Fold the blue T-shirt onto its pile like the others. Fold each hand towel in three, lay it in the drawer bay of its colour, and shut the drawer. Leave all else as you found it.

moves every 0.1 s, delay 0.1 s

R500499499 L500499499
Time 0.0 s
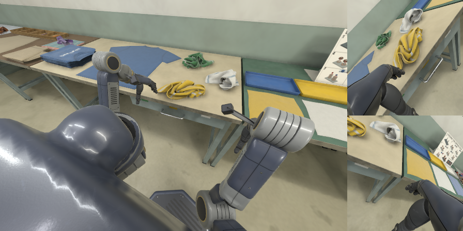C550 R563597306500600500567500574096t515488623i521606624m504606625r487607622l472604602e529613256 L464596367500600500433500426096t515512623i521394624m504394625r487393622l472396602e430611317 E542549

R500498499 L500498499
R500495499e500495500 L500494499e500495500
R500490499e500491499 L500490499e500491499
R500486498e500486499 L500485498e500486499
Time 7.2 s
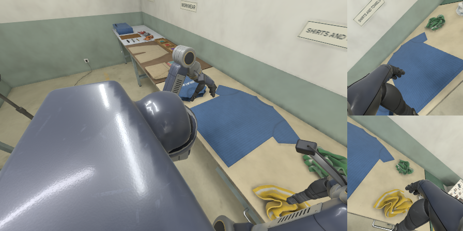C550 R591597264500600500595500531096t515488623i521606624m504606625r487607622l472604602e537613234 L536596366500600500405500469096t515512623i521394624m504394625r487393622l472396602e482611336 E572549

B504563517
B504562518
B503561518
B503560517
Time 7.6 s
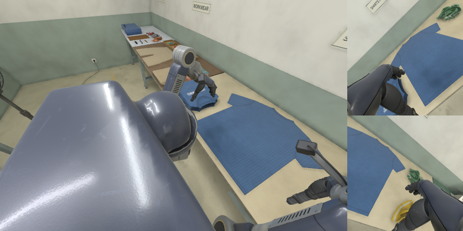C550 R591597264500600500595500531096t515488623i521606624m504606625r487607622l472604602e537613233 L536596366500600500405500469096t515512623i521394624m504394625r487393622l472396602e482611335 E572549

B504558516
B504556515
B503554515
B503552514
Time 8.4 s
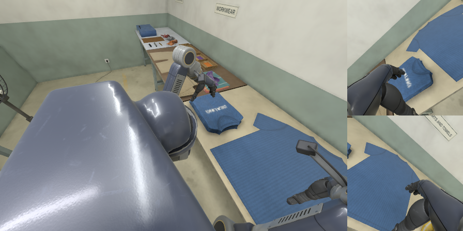C550 R591597263500600500595500531096t515488623i521606624m504606625r487607622l472604602e537613234 L536596366500600500405500469096t515512623i521394624m504394625r487393622l472396602e482611336 E572549

B503535510
B502531508
B502527507
B502524507
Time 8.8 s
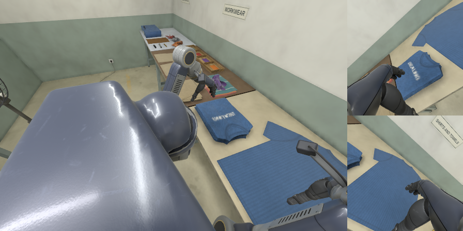C550 R591597263500600500595500531096t515488623i521606624m504606625r487607622l472604602e537613235 L536596366500600500405500469096t515512623i521394624m504394625r487393622l472396602e481611337 E572549

B501519506
B501515504
B501510503
B500506502
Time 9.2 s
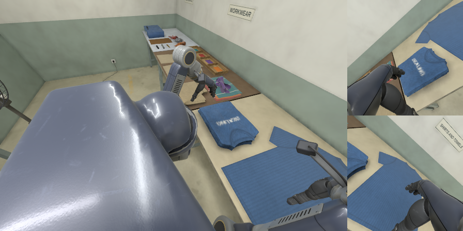C550 R591597263500600500595500531096t515488623i521606624m504606625r487607622l472604602e537613236 L536596366500600500405500469096t515512623i521394624m504394625r487393622l472396602e481611338 E572549

hold
hold
hold
hold
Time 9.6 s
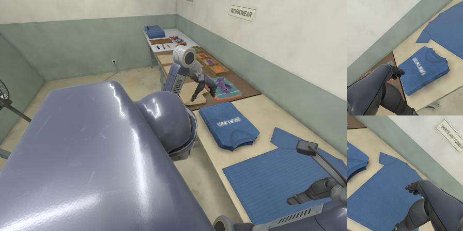C550 R591597263500600500595500531096t515488623i521606624m504606625r487607622l472604602e536613237 L536596366500600500405500469096t515512623i521394624m504394625r487393622l472396602e481611339 E572549

hold
E495500
E478501
E449504
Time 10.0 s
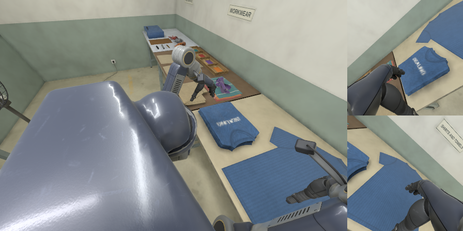C550 R591597265500600500595500533096t515488623i521606624m504606625r487607622l472604602e536613238 L534596367500600500405500468096t515512623i521394624m504394625r487393622l472396602e479611339 E571549

E417507
E387509
E365511
E354511
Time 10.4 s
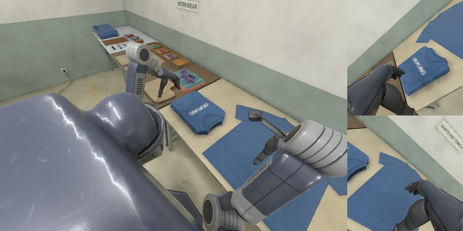C551 R572597297500600500576500565096t515488623i521606624m504606625r487607622l472604602e531613252 L482596371500600500424500435096t515512623i521394624m504394625r487393622l472396602e441611325 E550550

E353512
E364511
E385509
E415507
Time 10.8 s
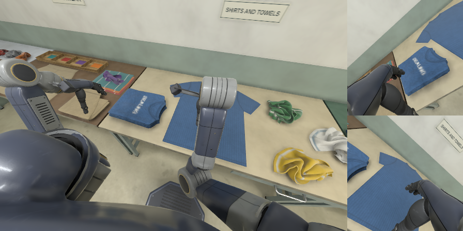C554 R520596329500600500523500597096t515488623i521606624m504606625r487607622l472604602e513612269 L403595336500600500476500403096t515512623i521394624m504394625r487393622l472396602e398610275 E513553

E450504
hold
hold
hold
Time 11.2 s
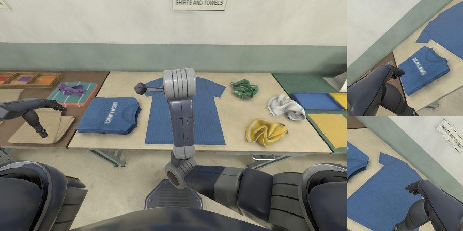C555 R497595332500600500500500600096t515488623i521606624m504606625r487607622l472604602e505612272 L383595312500600500499500400096t515512623i521394624m504394625r487393622l472396602e391610251 E500554

hold
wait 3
B502500495
B507499485
R502500500 B512499474
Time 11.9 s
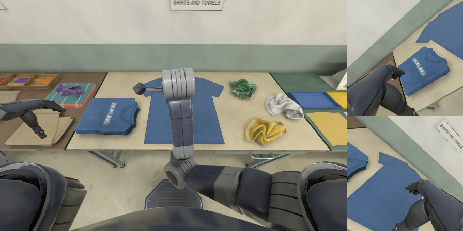C555 R497595332500600500500500600096t515488623i521606624m504606625r487607622l472604602e505612272 L382595312500600500500500400096t515512623i521394624m504394625r487393622l472396602e391610250 E500554

B516499465
B520498456
B524497447
B527497439
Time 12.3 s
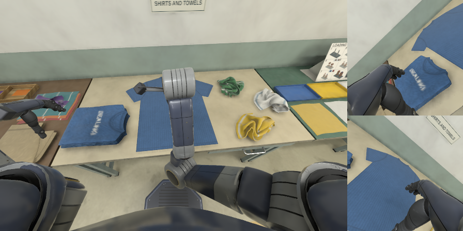C555 R497595332500600500500500600096t515488623i521606624m504606625r487607622l472604602e504612271 L382595312500600500500500400096t515512623i521394624m504394625r487393622l472396602e391610247 E500554

B529496433
B531495429
B533495426
B535496423
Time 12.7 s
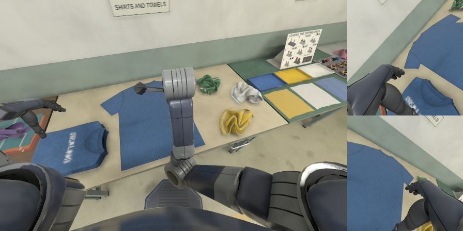C555 R497595332500600500500500600096t515488623i521606624m504606625r487607622l472604602e504612270 L382595312500600500500500400096t515512623i521394624m504394625r487393622l472396602e390610246 E500554

B535496422
B534495423
B533495425
B532496429
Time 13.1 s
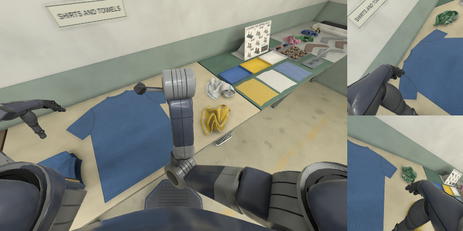C555 R497596332500600500500500600096t515488623i521606624m504606625r487607622l472604602e504612270 L382595311500600500500500400096t515512623i521394624m504394625r487393622l472396602e391609245 E500554

B529496434
B526496440
B523497447
B520498456
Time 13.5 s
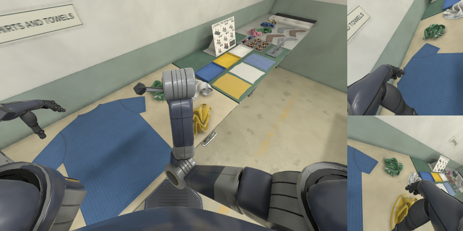C555 R497596332500600500500500600096t515488623i521606624m504606625r487607622l472604602e504612270 L382595311500600500500500400096t515512623i521394624m504394625r487393622l472396602e390609246 E500554

B516499465
B511499475
B506500486
hold
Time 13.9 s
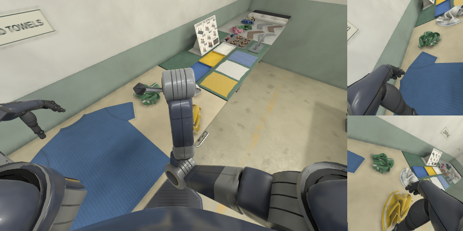C555 R497596331500600500500500600096t515488623i521606624m504606625r487607622l472604602e504612270 L382595311500600500500500400096t515512623i521394624m504394625r487393622l472396602e391609249 E500554

hold
hold
hold
hold
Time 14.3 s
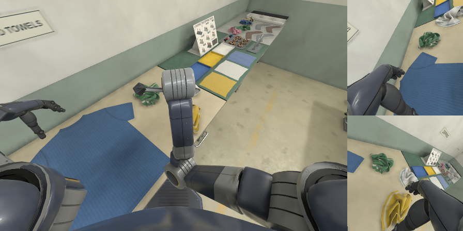C555 R497595332500600500500500600096t515488623i521606624m504606625r487607622l472604602e505612272 L382595311500600500500500400096t515512623i521394624m504394625r487393622l472396602e391610251 E500554

R500502498500496500500t500505501i500495501m500494500r500494500l500496502e498500495 L503500505t500495501i500505501m500506500r500506500l500504502
R498504495500491500500t500511501i500488501m500488500r500488500l500491505e499503493 L504502509500499500500t500489501i500512501m500512500r500512500l500509505e498498499
R497507492500487500500t500512501i500486501m500488500r500488500l500493504 L506504514500498500500t500488501i500514501m500512500r500512500l500507504e496496497
R497510491500483500500t500512500i500489500m500488500r500488500l501494503 L508504519500498500500t500487500i500511500m500512500r500512500l501506503e495495498
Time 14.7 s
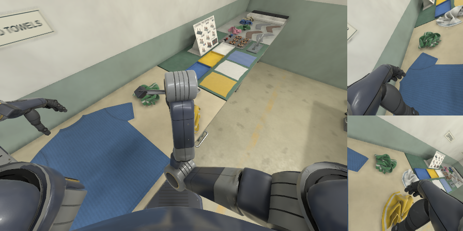C555 R496597331500600500490500600085t515496624i521596626m504597625r488597622l472598606e504612270 L383596314500600500501500400085t515504624i521404626m504403625r488403622l472402606e390609251 E500554

R497512491500482501500t500512500i500489500m500488500r500488500l501490503 L509506521501498500500t500488500i500511500m500512500r500512500l501510503e496495499
R497512491500482501500t500511500i500490500m500488500r500489500l500489502 L509508521501498501500t500489500i500510500m500512500r500511500l500511502e496496498
R496512490500482500500t500510500i500496500m500498500r500495500 L508509521500497501500t500490500i500504500m500502500r500506500e496496499
R496512490500481500500t500501500i500498500m500498500r500498500 L508510521500497500500t500498500i500502500m500502500e499498504
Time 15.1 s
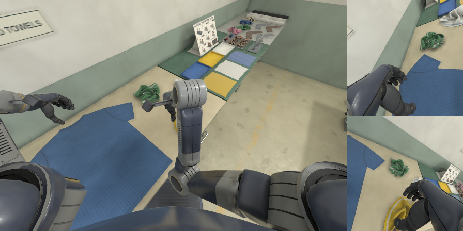C555 R494602327500600500463500593057t515511624i521582626m504582625r488583622l472585609e508616267 L386599324499600499504500400056t515489624i521418626m504418625r488417622l472415609e388607250 E500554

R497513490500481500500t500506500i500496500m500497500r500498500l500498500 L509511520501498500500t500494500i500504500m500503500r500502500l500502500
R497515491500482500500t501519497i500488499m500492499 L510512520501498500500t501482497i500512499m500508499
R497515491500482501500t500504500i500498500m500499500r500499500 L511512520501498500500t500497500i500502500m500501500r500501500
R498514490500482501500t500493500i500504500m500501500 L511513520500498500500t500507500i500496500m500499500
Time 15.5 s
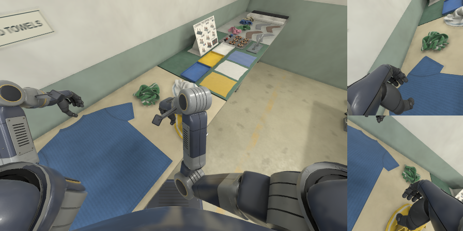C555 R492609323501600500438500579037t516524623i521574625m504578625r488581622l472583609e513621264 L390605334500600500508500400037t516476623i521426625m504422625r488419622l472417609e389607253 E500554

R498515489500482500500 L510514521500498500500
R497516489500482500500 L509514521501497501500
R497516489500482500500t500498500 L509514521
R498516488500482500500 L510514521500498500500
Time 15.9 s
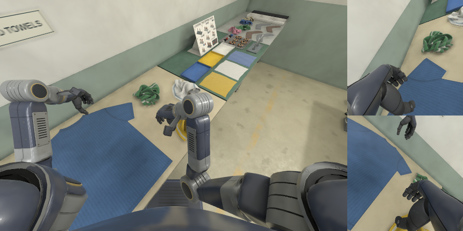C555 R490616319500600500419500558052t515513624i521580625m504580625r488581622l472583609e519625261 L394611344499600500511500401051t515486624i521420625m504420625r488419622l472417609e391609258 E500554

R499516487500482501500 L510515521500498500500
R499517488499482501500 L510516520501497500500
R498517488500481500500e506504495 L510516520
R498517488500481500500 L510517520501498500500
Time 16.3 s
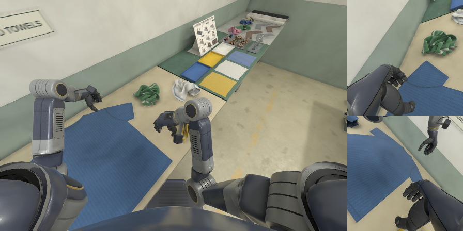C555 R489623314500600500406500533052t515513624i521580625m504580625r488581622l472583609e524628259 L398618354500600500515500401052t515487624i521420625m504420625r488419622l472417609e394610263 E500554

R498517488500482500500 L509517520500498501500
R499518489500482500500 L509517521500497501500
R499518489500482500500 L510516521
R499518488500482500500 L510516520501498500500
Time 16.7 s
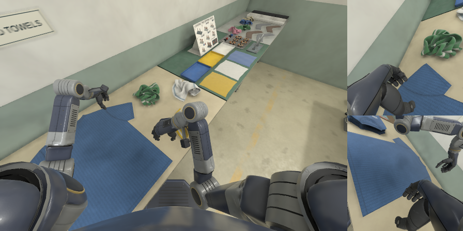C555 R488631309500600500400500505052t515513624i521580625m504580625r488581622l472583609e528629256 L402626363500600499518499402052t515487624i521420625m504420625r488419622l472417609e397611268 E500554

R499518488500482500500 L510518520501497500500
R500519487499482500500 L510520520501497500500
R500519486499481501500 L510521520500497500500
R500519486500481501500 L510522521500497500500
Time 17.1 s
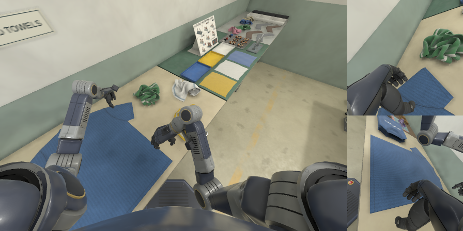C555 R487640304500600500403500477052t515513624i521580625m504580625r488581622l472583609e531631255 L406635373500600500522500402052t515487624i521420625m504420625r488419622l472417609e400611274 E500554

R500521486500482500500 L510524521501497501500
R500522486500482500500 L511526519501497501500
R500523485500482500500 L511528519501497500500
R501523485500482500500 L510529519501497500500
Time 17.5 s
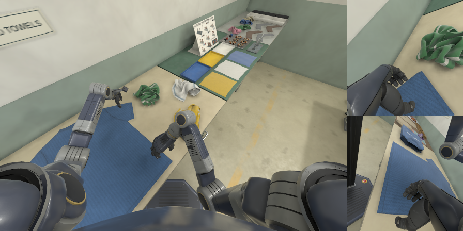C555 R487649298500600500413500450052t515513624i521580625m504580625r488581622l472583609e534632253 L410647382499600499526500404052t515487624i521420625m504420625r488419622l472417609e405611280 E500554

R501524486500482500500 L510528520501497500500e510494517
R501524487500482500500 L510527519501497500500
R501519489500485501500 L508522515
R501513491500490501500 L507516510500498500500
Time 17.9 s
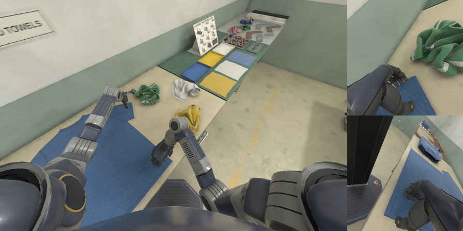C555 R487660292500600500430500428052t515513624i521580625m504580625r488581622l472583609e537632252 L414660391500600499530500405052t515487624i521420625m504420625r488419622l472417609e410610287 E500554

R501506495500495500500 L504507505
R501502498 L502501500
R501500499
hold
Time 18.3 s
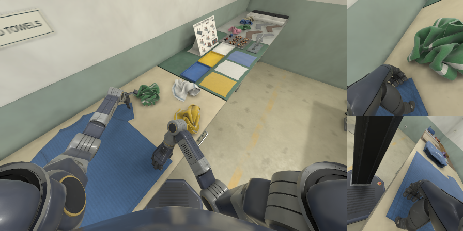C555 R486663291500600500436500423052t515513624i521580625m504580625r488581622l472583609e537632251 L415663393500600499532499405052t515487624i521420625m504420625r488419622l472417609e412609290 E500554

L501499499
hold
R502499499
L502498499
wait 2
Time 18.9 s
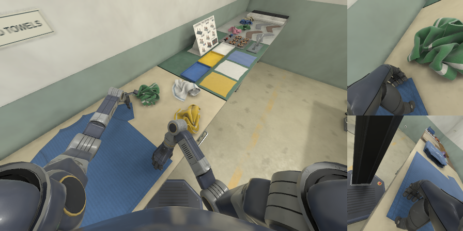C555 R487663291500600500435500424052t515513624i521580625m504580625r488581622l472583609e538632251 L415663393500600499532500405052t515487624i521420625m504420625r488419622l472417609e412609290 E500554

hold
R499506496 L501504498501500501500
R497511494 L502508497
R498508495 L502506498
L501501499
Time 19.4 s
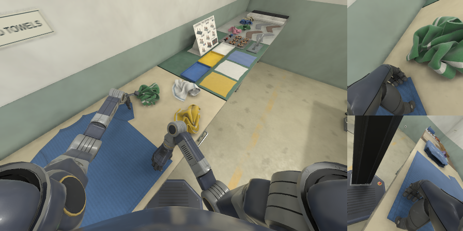C555 R486666290500600499435500424052t515513624i521580625m504580625r488581622l472583609e539633250 L416665393499600500532500405052t515487624i521420625m504420625r488419622l472417609e413610289 E500554

hold
hold
L501499499
R501501500 L501500499
R501502500 L501502499
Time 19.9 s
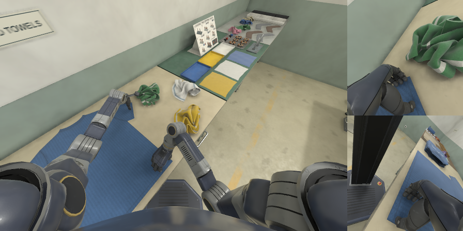C555 R486666289500600500435500424052t515513624i521580625m504580625r488581622l472583609e539633250 L416666393499600500532501405052t515487624i521420625m504420625r488419622l472417609e413610289 E500554

R501502499 L501502499
R501502499 L501502499
R501503499 L501502499
R501503499 L501503499
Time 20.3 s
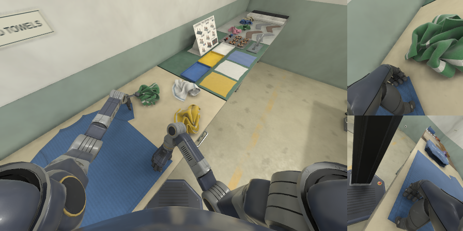C555 R486667290500600500436500424052t515513624i521580625m504580625r488581622l472583609e539633250 L416667393499600500532501405052t515487624i521420625m504420625r488419622l472417609e413610289 E500554

R501503499 L501504499
L501503499500500500500
Rm500501501
Lt500499501
Lm500499501
Rm500502501
Rt500505500i500496500m500497500r500496500l500495500 L500504498t500495500i500504500m500504500r500504500l500505500
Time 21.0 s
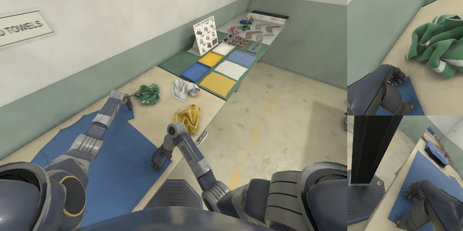C555 R486667290499600499436499424052t515513624i521580625m504580625r488581622l472583609e539633251 L416667394499600501532501405052t515487625i521420625m504420625r488419622l472417609e413610290 E500554

R499503497t500512500i500488500m500489500r500488500l500487500 Lt500488500i500512500m500512500r500512500l500513500
R497503495t500512500m500488500r500488500 L500503498i500512500m500512500r500512500
R497503495t500506499i500497499m500499500r500495500l500497500 Lt501489500i500505500m500505500r500505500l500505500
R497503495t502520495i500490498m500496499r500496500l500497500 Lt501495500i500503500m500503500r500503500l500502500
